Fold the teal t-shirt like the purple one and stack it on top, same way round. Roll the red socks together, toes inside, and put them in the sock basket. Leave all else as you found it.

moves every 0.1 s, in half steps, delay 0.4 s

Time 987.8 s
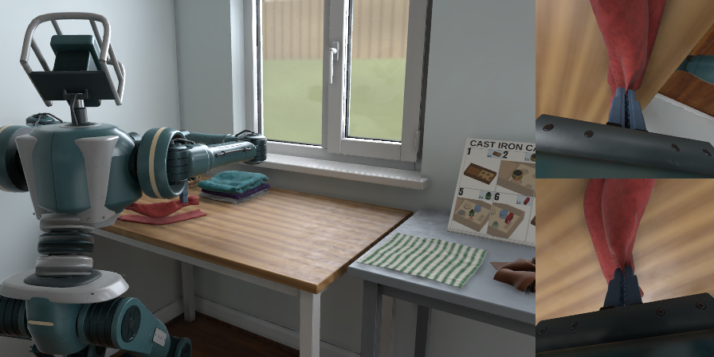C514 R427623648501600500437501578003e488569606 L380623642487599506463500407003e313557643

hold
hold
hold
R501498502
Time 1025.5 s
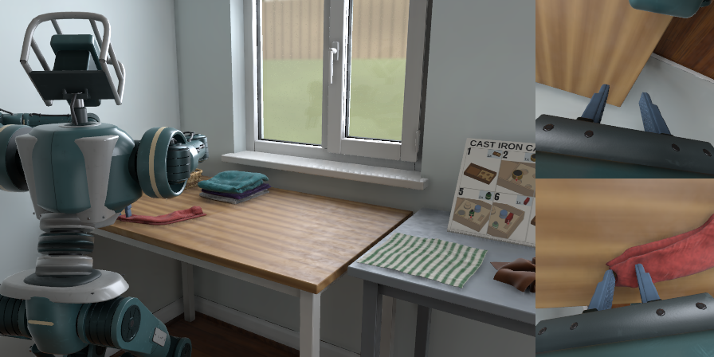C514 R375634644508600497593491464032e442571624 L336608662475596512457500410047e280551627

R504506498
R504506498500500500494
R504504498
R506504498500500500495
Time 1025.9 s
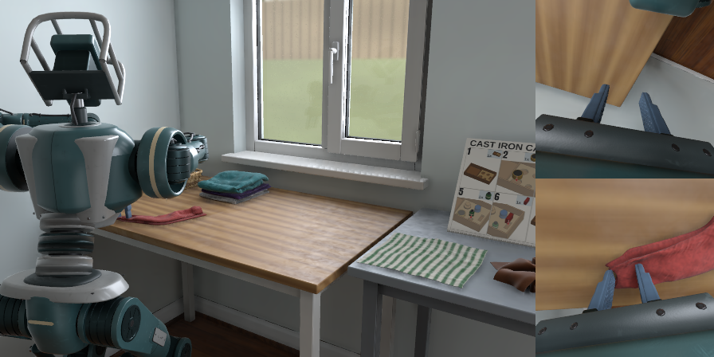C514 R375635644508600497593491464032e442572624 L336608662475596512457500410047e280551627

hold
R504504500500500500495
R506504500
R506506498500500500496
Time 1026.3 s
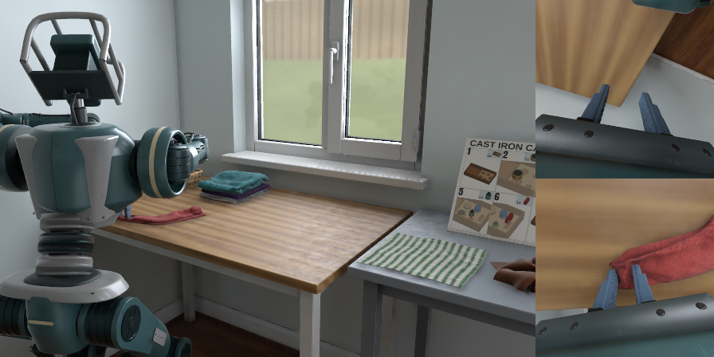C514 R375635643508600498593491464023e442572624 L336608662475596512457500410047e280551627

R506504498
R504504498500500500495
R504506498500500500495
R504506498
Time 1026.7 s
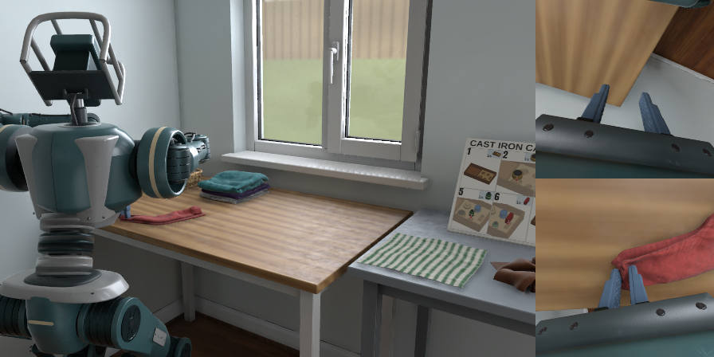C514 R376635643508600498593491464014e443572624 L336608662475596512457500410047e280551627

R502504499
hold
R502506499497500499490
hold
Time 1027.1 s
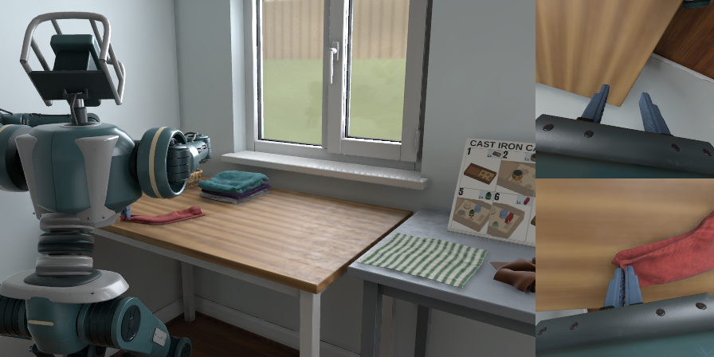C514 R377635643508600498593491464004e444572624 L336608662475596512457500410047e280551627

R500506500500500500500
hold
hold
hold
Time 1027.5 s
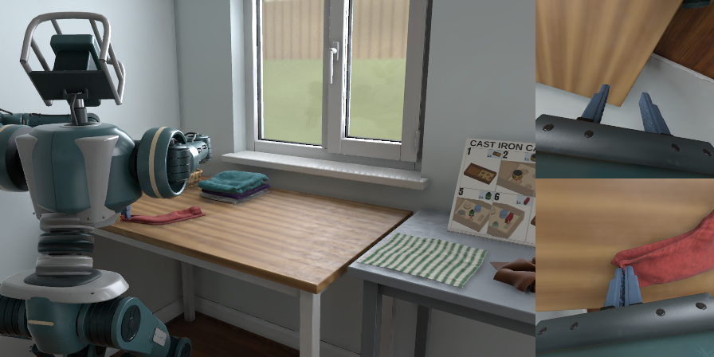C514 R377635643509600497593491464003e444572624 L336608662475596512457500410047e280551627

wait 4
R502500499502500504500
R504496498503500507500
R504490498504502509500
R504486498504500509500 L500498500
R504484498502500510500
R502484499502500510500
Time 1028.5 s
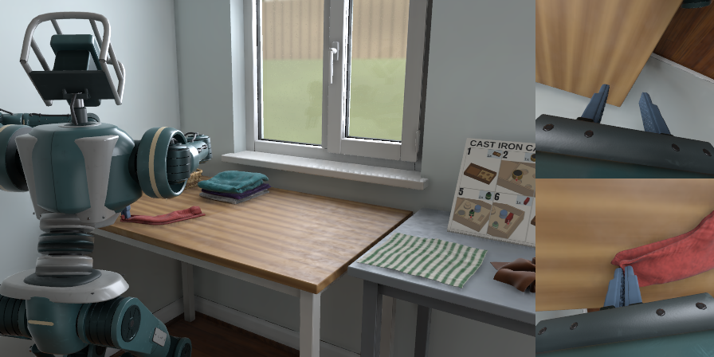C514 R377635643508600498593492464003e445572624 L336608662476596512457500410047e280551627

R502486499504500509500
R502488499503500507500
hold
R500498500
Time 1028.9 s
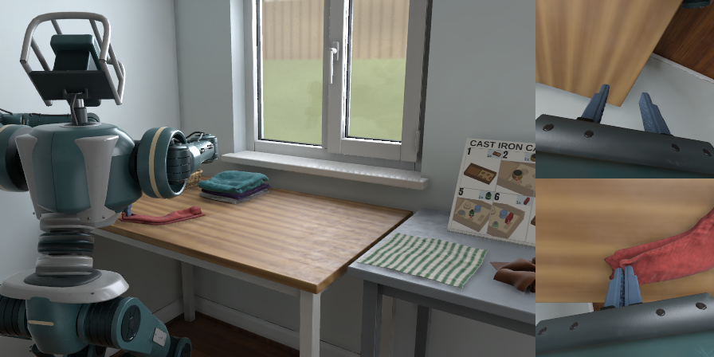C514 R378632642500600500593500464003e450571623 L336608662476596512457500410047e280551627

hold
hold
hold
R502496499503500507500
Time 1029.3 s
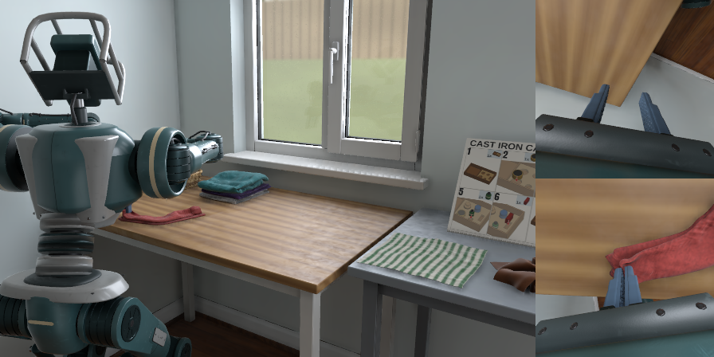C514 R379630642495600502593505464003e454571622 L336608662475596512457500410047e280551627

R504492500505500513500
R506492500507500517500
R508492499506500519500
R508492499506500521500
R508492499508500520500
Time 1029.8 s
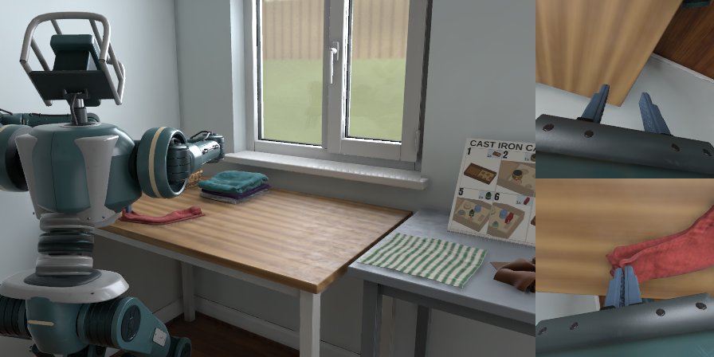C514 R379629642492600503593509464003e455571622 L335608662476596512457500410047e280551627

R509496496509500522500
R510498498511500526500
R512500497511500528500
R511504495510500529500
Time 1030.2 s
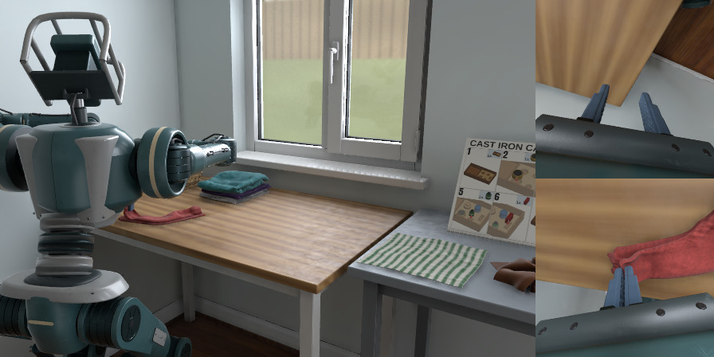C514 R381627642478597509590524465003e464573619 L336608662476596512457500410047e280551627

R511506495510500529500
R511506495511500526500
R509506496510500524500
R507508497509498522500
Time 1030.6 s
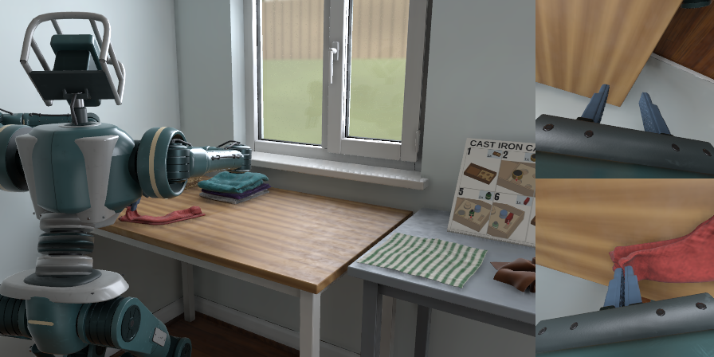C514 R383627641459590516584544467003e476578614 L336608662476596512457500410047e280551627

R508510499508500519500
R506510500507500517500
R505510496506500515500
R506510498505500513500
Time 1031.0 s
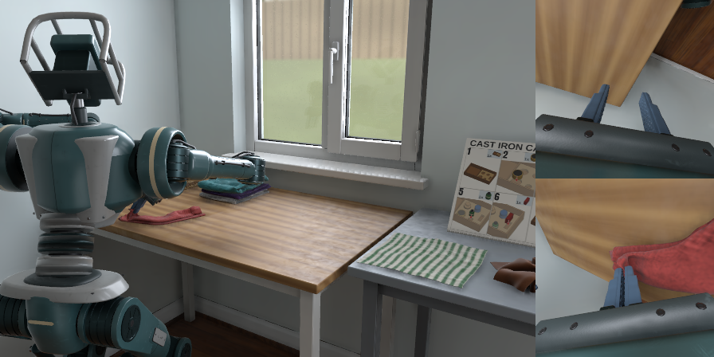C514 R385628640443579522573562471003e487585605 L336608662476596512457500410047e280551627

hold
R500502500502500504500
R500500500500500500500
hold
